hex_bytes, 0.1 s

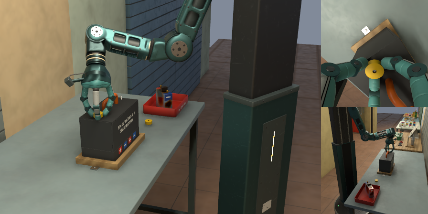R -199 494 1279, 0 100 0, -8 0 100, 26, tips 0 -21 153, 18 11 153, -19 11 153. Base. Camera 1450, 0 35 94, 100 0 0

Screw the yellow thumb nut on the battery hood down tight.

800800800800800800F228008777B77747B078B88C7B0791800800800
